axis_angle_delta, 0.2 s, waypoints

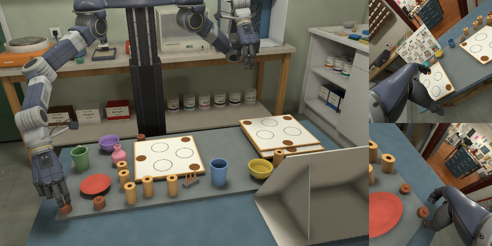R 681 -303 71, 0 1 -100, 94 34 0, 49, tips 15 15 124, 24 78 125, 6 79 125, -10 40 66, -21 39 60. L 300 380 301, 0 0 -100, -100 0 0, 96, tips 15 12 123, 23 -106 124, 6 -106 125, -10 -40 66, -21 -39 60. Base. Camera 1370 -43 649, -86 14 -48, 18 98 -3

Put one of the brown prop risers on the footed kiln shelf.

right position: 0.0 0.0 0.0; rotation: -0.66 -0.43 -0.62 0.2; gripper: 4.9; thumb: 0.0 0.0 0.0; middle: 0.0 0.1 0.0; ring: 0.0 0.0 0.1; little: 0.0 -0.1 0.0
left position: 0.0 0.0 0.0; thumb: 0.0 0.0 0.0; index: 0.0 0.0 0.0; middle: 0.0 0.0 0.0; ring: 0.0 -0.1 -0.1; little: 0.0 0.0 0.1
base: 0.0 0.0 0.0
